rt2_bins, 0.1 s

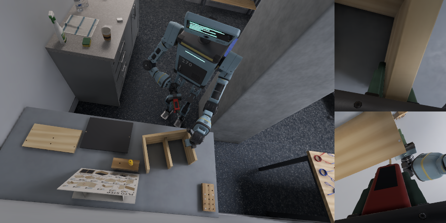R 378 72 914, 77 64 4, -64 75 20, 42. L 585 325 871, -4 -3 -100, -71 70 0, 18. Base. Camera 1090 230 2058, -48 -15 -87, -54 83 15

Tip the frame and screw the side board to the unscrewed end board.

0 134 115 136 147 137 121 181 124 124 133 136 119 128 255 128 128 128
